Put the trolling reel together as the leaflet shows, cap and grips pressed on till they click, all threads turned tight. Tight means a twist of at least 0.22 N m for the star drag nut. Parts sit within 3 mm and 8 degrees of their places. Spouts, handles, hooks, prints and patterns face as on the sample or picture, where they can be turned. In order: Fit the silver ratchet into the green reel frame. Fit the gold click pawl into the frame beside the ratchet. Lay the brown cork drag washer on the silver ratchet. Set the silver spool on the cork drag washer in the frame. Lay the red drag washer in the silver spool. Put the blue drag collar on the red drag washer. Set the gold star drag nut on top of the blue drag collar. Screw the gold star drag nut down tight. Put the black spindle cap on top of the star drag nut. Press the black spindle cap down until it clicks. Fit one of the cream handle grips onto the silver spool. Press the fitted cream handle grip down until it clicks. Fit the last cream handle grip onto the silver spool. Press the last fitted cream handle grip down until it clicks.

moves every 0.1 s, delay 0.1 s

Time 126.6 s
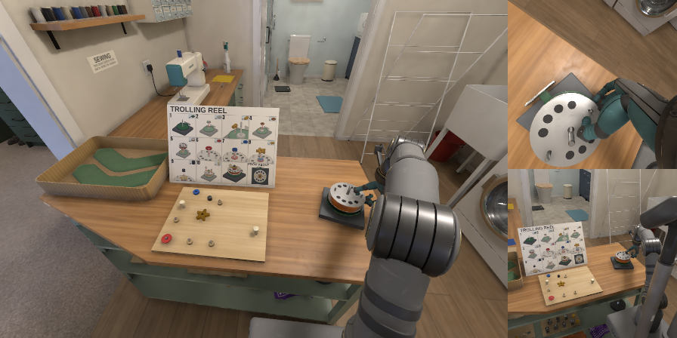C540 R585624360442578523574563475020t514516590i514562592m506536560e549559289

R505480499m500500501
R507470498
R506465497500499499500t500497500i500503500
R492469494501495497500i499504500
R474478492502490495500
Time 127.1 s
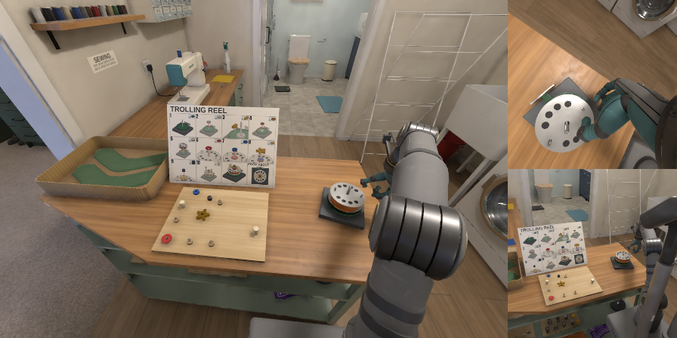C540 R587613359442578523574562475022t514515590i514563592m506536562e550558288

R455491490503486494500t500498500
R444501489503483493500
R439507489504482492500
R438509489505481492500
R438509488506481492500
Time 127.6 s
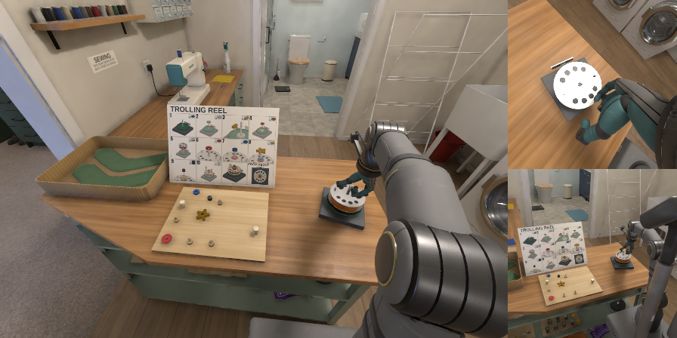C540 R564611354447584514584554498026t514513590i513566592m506536562e543551273

R438509488506480493500
R439509488507480494500
R439509488507481495500
R439509488508481495500
R439508488508480496500
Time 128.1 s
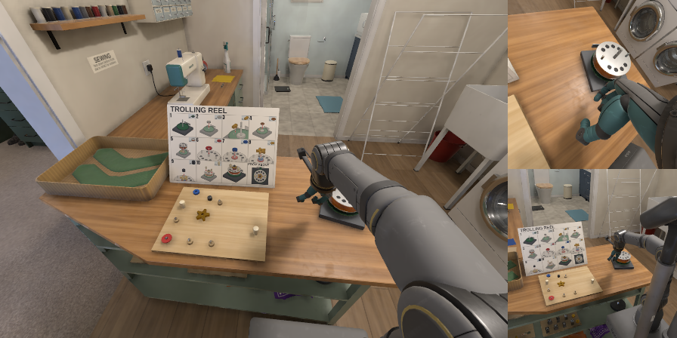C540 R535616349453588508585543531026t514513590i513566592m506536562e542549258

R439508488509480496500
R439509488509480497500
R439509488510480498500
R439509488510479499500
R439509488510479500500
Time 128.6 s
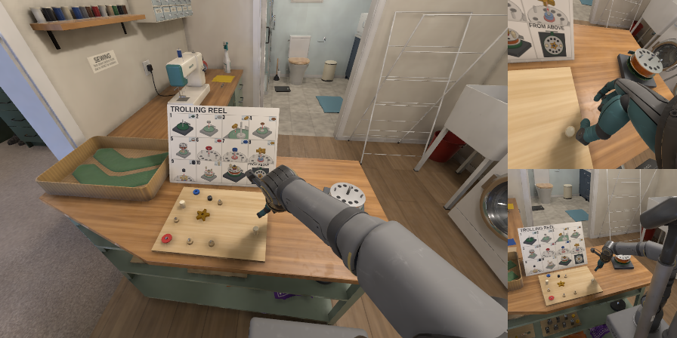C540 R506620343457590506572530562026t514513590i513566592m506536562e542549253

R439509488510479500500
R439509488510479501500
R440509488509479502500
R440509488509479503500
R440509488509479504500
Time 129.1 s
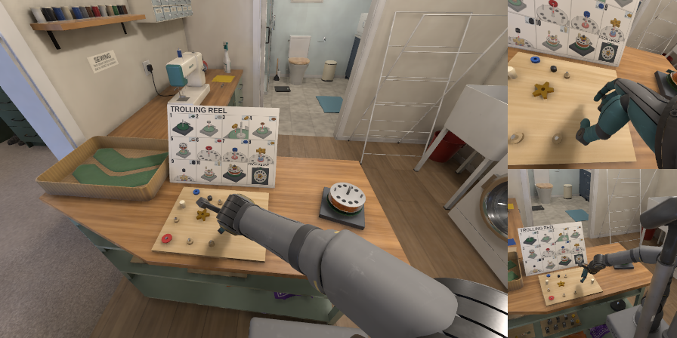C540 R478624337454589505546518587026t514513590i513566592m506536562e539549256

R440509488510478505500
R440509488510478505500
R441509489509479505500
R443509490508479506500
R449507491507481506500e478508518
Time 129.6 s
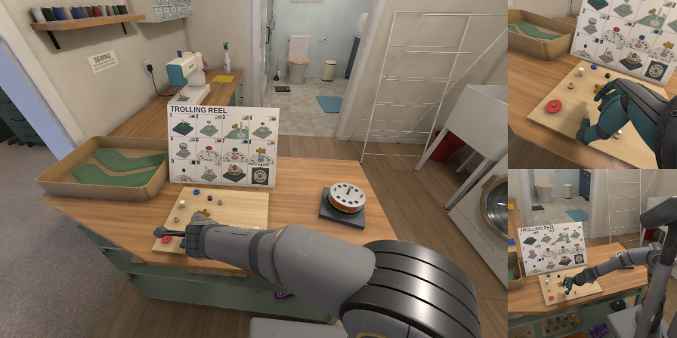C540 R449629331448585501513506599026t514513590i513566592m506536562e531551265

R457506493506484506500e479508513
R473503496504490504500
hold
hold
hold
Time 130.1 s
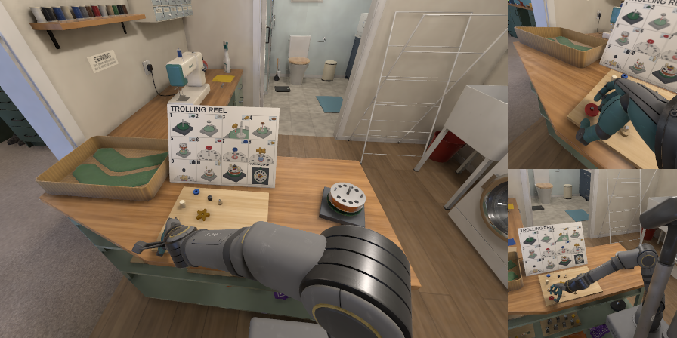C540 R434631328443582497494500600026t514513590i513566592m506536562e524553271

R501499501
R501500502
R500502506
R500505511
R499508513
R499510512500499500500
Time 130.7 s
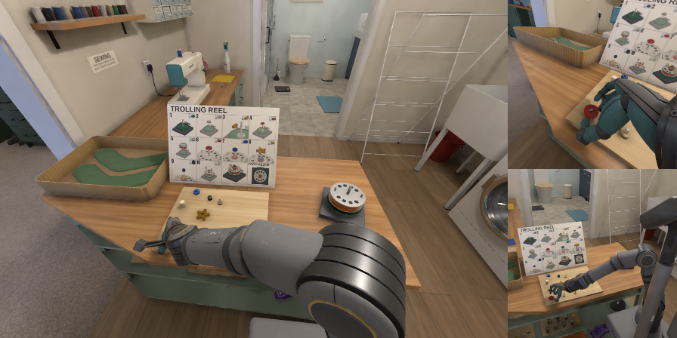C540 R434632330443582497494500600026t514513590i513566592m506536562e523554272

R500512507
R500511504
R501507501
hold
hold
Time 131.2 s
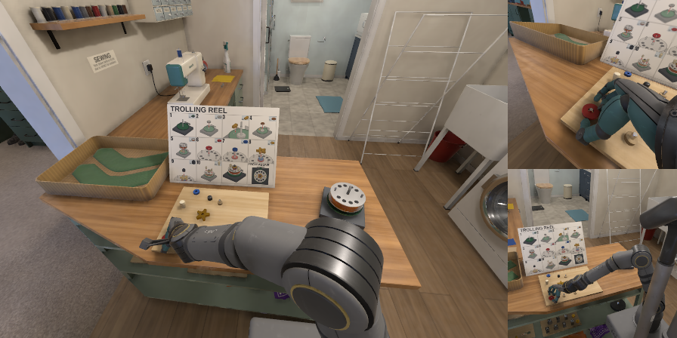C540 R433637333443582496493500600026t514513590i513566592m506536562e520556275

Rt500502500i501497500
Rt500504500i501495500
Rt500504500
Rt500503500i500495500
Rt500502500i500495500
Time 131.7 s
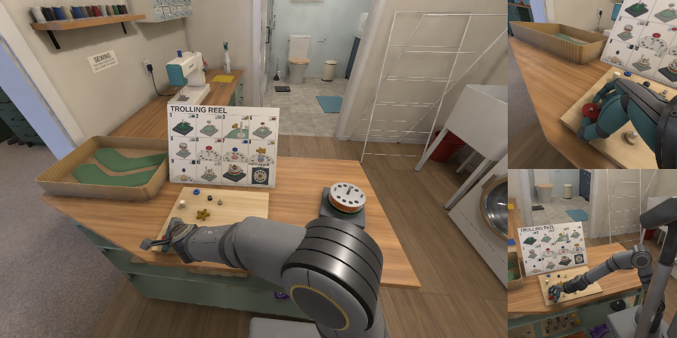C540 R433637333443582496493500600021t513516590i514562592m506536562e520556275

Rt500502500i500495500
Rt501502500i501495500
Rt501504500i501495500
Rt500501500i500499499
Rt499503499i500497498m500500498
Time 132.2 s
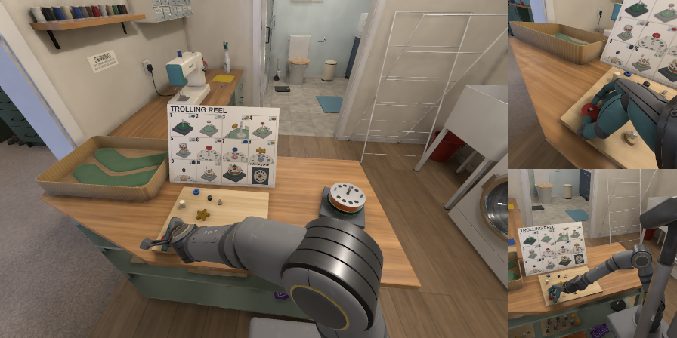C540 R433637333443582496493499600015t514518591i515555592m506536562e520556275

Rm500500497
Rt500504499i501495499
Rt500504498i501494498m500500497
Rt500502499i501496499m500500497
Rt500503499i501495499
Ri501494498m500500498
R500499501m500501498
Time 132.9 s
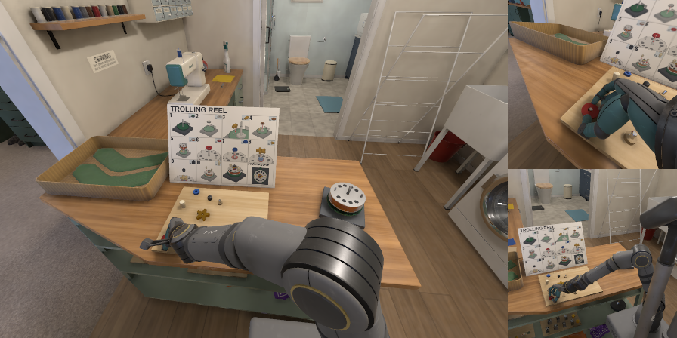C540 R433637333443582496493499600014t514520591i515556592m506536557e520556275

R500494501
R501486501m500501498
R501474500t499502498i500496498m500500499
R504467501500501500500m500500501
R518466504499505500500t500502498
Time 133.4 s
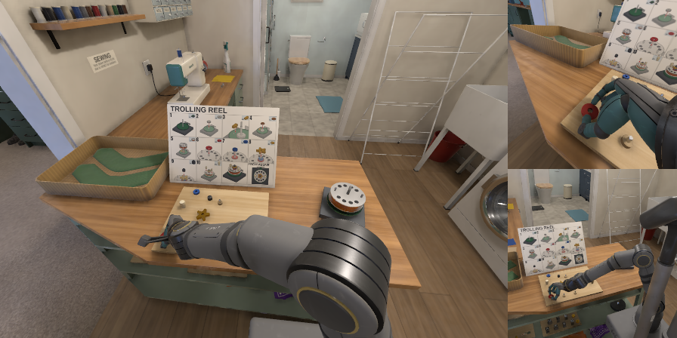C540 R433634333443582496493499600014t514520591i515556592m506538554e522555274

R534471507499508500500
R548479510500512500500
R555487512500514500500
R559492513500515500500i501495498
R560494513500515500500t500503499i501494498
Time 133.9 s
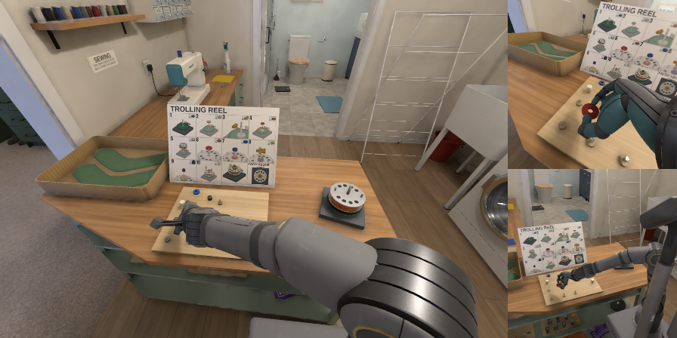C540 R449620337443582504507500600014t514520591i514556592m506537556e532550265

R560494513500515500500m500500499
R559494513500515500500t499504498i501493497m500500498
R559494513499515500500t499505498i501492497
R559494513499515499500m500500498
R559494513500515499500t500505498i501493497
